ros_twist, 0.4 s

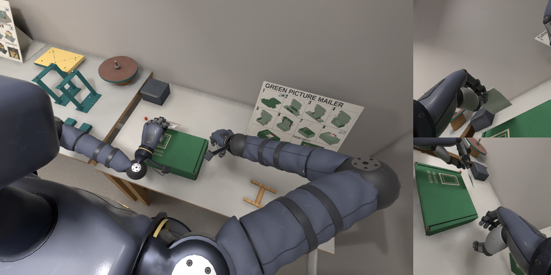R 477 -170 156, 1 0 -100, 75 66 0, 41, tips 15 19 125, 21 75 125, 4 75 125, -13 76 121, -28 78 109. L 501 64 178, 85 0 -53, -53 0 -85, 0, tips 15 -41 123, 21 -52 125, 4 -53 125, -12 -49 121, -28 -51 109. Base. Camera 81 -221 885, 51 13 -85, 32 -95 4

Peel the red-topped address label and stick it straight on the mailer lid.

right_twist: {linear: {x: 0.000, y: 0.000, z: 0.000}, angular: {x: 0.00, y: 0.00, z: 0.00}}
right_gripper: {position: 0.042}
right_thumb: {thumb_x: 0.000, thumb_y: 0.000, thumb_z: 0.000}
right_index: {index_x: 0.000, index_y: 0.000, index_z: 0.000}
right_middle: {middle_x: 0.000, middle_y: 0.000, middle_z: 0.000}
right_ring: {ring_x: 0.000, ring_y: 0.000, ring_z: 0.000}
right_little: {little_x: 0.000, little_y: 0.000, little_z: 0.000}
left_twist: {linear: {x: -0.127, y: -0.142, z: 0.001}, angular: {x: 0.00, y: 0.00, z: 0.03}}
left_gripper: {position: 0.000}
left_thumb: {thumb_x: 0.000, thumb_y: 0.000, thumb_z: 0.000}
left_index: {index_x: 0.000, index_y: 0.000, index_z: 0.000}
left_middle: {middle_x: 0.000, middle_y: 0.000, middle_z: 0.000}
left_ring: {ring_x: 0.000, ring_y: 0.000, ring_z: 0.000}
left_little: {little_x: 0.000, little_y: 0.002, little_z: 0.000}
cmd_vel: {linear: {x: 0.000, y: 0.000}, angular: {z: 0.000}}
